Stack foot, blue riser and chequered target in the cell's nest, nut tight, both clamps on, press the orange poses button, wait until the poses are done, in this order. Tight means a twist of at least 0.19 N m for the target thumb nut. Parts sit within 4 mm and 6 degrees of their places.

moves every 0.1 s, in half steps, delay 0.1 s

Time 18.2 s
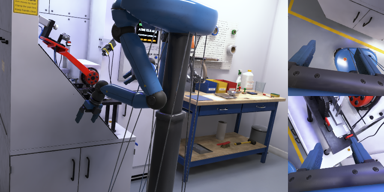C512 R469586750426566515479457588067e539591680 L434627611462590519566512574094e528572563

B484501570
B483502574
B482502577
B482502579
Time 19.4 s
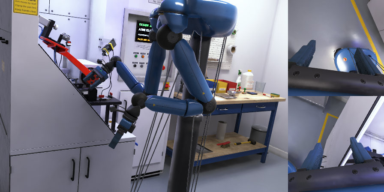C512 R420586670435566462426457551067e519591664 L486627543459590489500512599094e588572569

B484501571
B485501566
B486502561
B487502557
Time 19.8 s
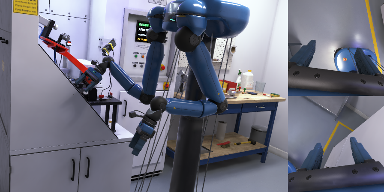C512 R417586643444566450417457535067e515591657 L508626533462590481480512597094e602572579

B488501551
B490501545
B491501539
B492501532
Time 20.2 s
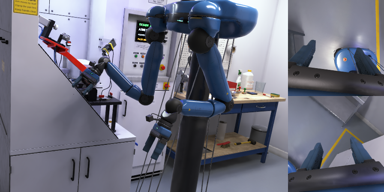C512 R419586624452566442413456523067e514591653 L525627528465590475466512593094e611572587

B494501525
B496501518
B498500511
hold
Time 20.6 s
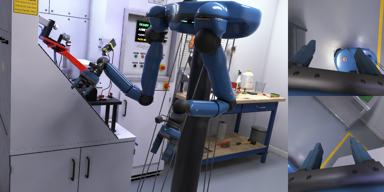C512 R420586617455566439412456518067e514591651 L532626527467590473461512591094e614572591

hold
hold
hold
hold
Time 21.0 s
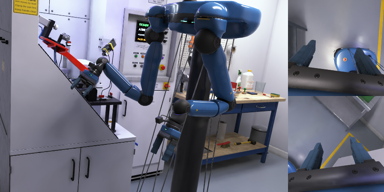C512 R420586616456566439412457518067e513591650 L531627527467590473461512591094e614572591

R501498506502500502500
R491496534509494507500
R481494565518490511500
R473492591524486515500
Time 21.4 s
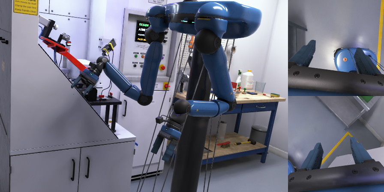C512 R418585624454568442413451511067e510591651 L532627527467590473461512591094e614572591

R468488608531484518500
R467486618533482519500
R469484620533480519500
R469484620533480517500
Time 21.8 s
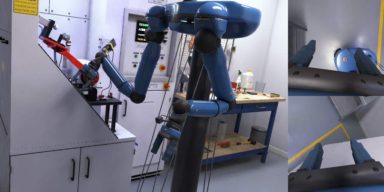C512 R411582649452573452422439487067e499589656 L532627527467590473461512591094e614572591

R467484620535482517500
R467486620535480517500
R465488618535478515500
R460490611534478511500
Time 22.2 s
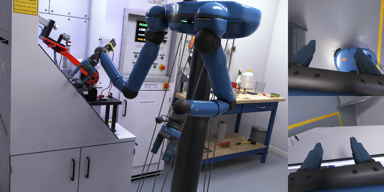C512 R404579675449578463434437459067e488585667 L532627527467590473461512591094e614572591

R458496599532478509500
R456506583531478505500
R453514568531478502500
R445526553531478502500
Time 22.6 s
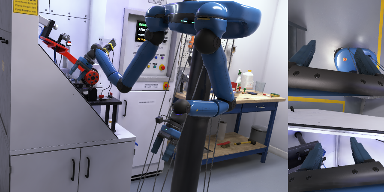C512 R395580693450582472445445438067e480580674 L532626527467590473461512591094e614572591

R435540542530476500500
R422556534536472497500
R413570527540468496500
R412580521542466496500
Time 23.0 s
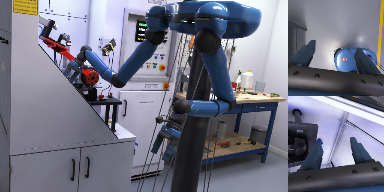C512 R378592703457589485462467414067e467572677 L532626527467590473461512591094e614572591

R418584516542468496500
R427588515540470496500
R440590515538472496500
R456590519534476497500
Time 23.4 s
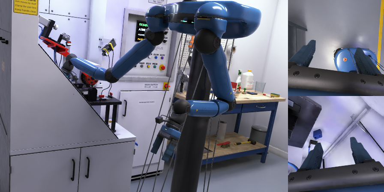C512 R362612707462593502484495401067e458565675 L532627527467590473461512591094e614572591

R471588523530480500500
R483578521526482500500
R491564520522486501500
R498538510512492502500
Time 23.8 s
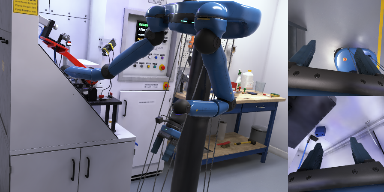C512 R357629712462591515497515401067e453561675 L532626527467590473461512591094e614572591

hold
R500502498
R500500498
hold
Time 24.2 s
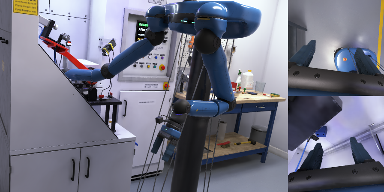C512 R357630712461591516498516401067e453561675 L532627527467590473461512591094e614572591

B503496500
B509490500
B515483500
B521477500
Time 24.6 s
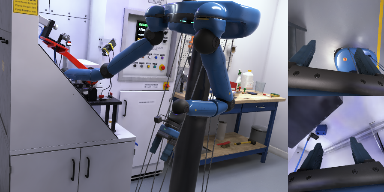C512 R353629714461590516498517401067e448561676 L528626528466590474461512591094e609572593

B526470500
B530465500
B533462500
B536459500
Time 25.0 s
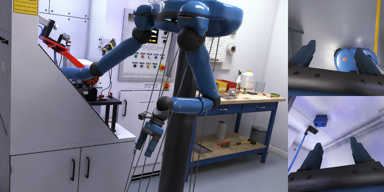C512 R336630719461591516498516401067e435561681 L511627534467590473461512591094e596572597

B538457500
B538456500
B538456500
B537457500
